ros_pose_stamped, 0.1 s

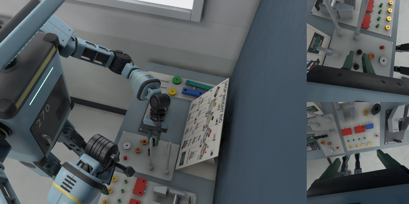R 387 -192 312, 0 0 -100, 0 -100 0, 110. L 480 70 97, -2 -56 -83, -100 3 1, 26. Base. Camera 593 -460 1182, -12 57 -81, 98 22 1
right_pose: {position: {x: 0.3874, y: -0.1917, z: 0.3120}, orientation: {x: 1.000, y: 0.000, z: 0.000, w: 0.000}}
right_gripper: {position: 0.1100}
left_pose: {position: {x: 0.4804, y: 0.0701, z: 0.0972}, orientation: {x: 0.667, y: -0.685, z: 0.203, w: 0.213}}
left_gripper: {position: 0.0261}
base: {forward: 0.0000, left: 0.0000, turn_left: 0.000}

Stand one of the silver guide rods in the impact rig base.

right_pose: {position: {x: 0.3873, y: -0.1915, z: 0.3119}, orientation: {x: 1.000, y: -0.001, z: 0.000, w: 0.000}}
left_pose: {position: {x: 0.4865, y: 0.0345, z: 0.0912}, orientation: {x: 0.694, y: -0.635, z: 0.249, w: 0.229}}
